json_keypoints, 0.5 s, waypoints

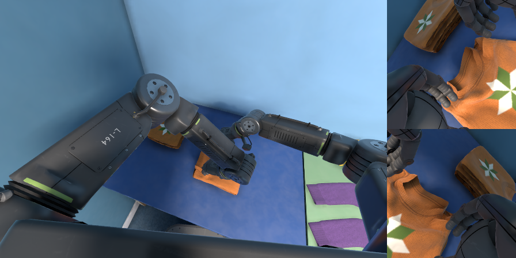R 483 -97 872, -4 -15 -99, 25 96 -15, 37, tips 13 15 104, 18 64 105, 3 64 105, -11 64 102, -23 66 91. L 361 -61 872, -10 -12 -99, -61 -77 16, 36, tips 13 -15 104, 18 -64 105, 4 -64 105, -10 -64 102, -23 -66 92. Base. Head 5 54. Camera 133 12 1484, 58 4 -82, 8 -100 0
{"right": {"points": [487.3, -78.7, 990.3, 475.7, -123.8, 876.1, 489.6, -69.5, 867.3], "thumb": [12.9, 14.7, 104.2], "index": [17.6, 64.2, 104.9], "middle": [3.0, 63.9, 104.9], "ring": [-10.9, 63.8, 102.4], "little": [-23.4, 65.6, 91.4]}, "left": {"points": [372.8, -46.6, 990.7, 343.3, -82.7, 876.6, 377.9, -38.9, 867.8], "thumb": [12.8, -14.6, 104.3], "index": [17.5, -63.7, 105.3], "middle": [3.5, -63.6, 105.2], "ring": [-10.2, -64.0, 102.0], "little": [-23.1, -65.8, 91.7]}, "base": [0.0, 0.0, 0.000], "head": [0.080, 0.948]}

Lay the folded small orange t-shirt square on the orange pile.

{"right": {"points": [482.5, -86.0, 991.9, 471.5, -130.1, 877.3, 485.4, -76.0, 869.0], "thumb": [12.8, 15.0, 104.1], "index": [17.7, 64.5, 104.8], "middle": [3.0, 63.8, 104.9], "ring": [-10.8, 63.9, 102.4], "little": [-23.6, 65.0, 91.9]}, "left": {"points": [367.8, -53.7, 992.0, 338.8, -89.3, 877.6, 373.7, -45.2, 869.1], "thumb": [12.8, -13.8, 104.1], "middle": [3.6, -63.8, 105.3], "ring": [-10.2, -64.1, 101.9], "little": [-23.0, -65.7, 91.5]}, "base": [4.8, 9.7, 0.033]}
